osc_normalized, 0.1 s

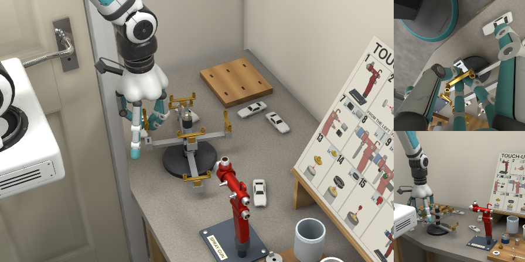R 371 37 126, 0 0 -100, 96 -28 0, 10, tips 0 -12 147, 89 -29 145, 8 10 146, -8 11 146, -97 -31 142. Base. Camera 68 -989 1030, 28 70 -66, 91 -41 -4

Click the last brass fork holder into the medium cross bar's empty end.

[-0.002, -0.003, -0.019, 0.002, 0.006, 0.000, 1.00, 0.000, 0.000, 0.000, 0.000, 0.000, 0.000, 0.000, 0.000, 0.000, 0.000, 0.000, 0.000, 0.000, 0.000, 0.000, 0.000, 0.000, 0.000]
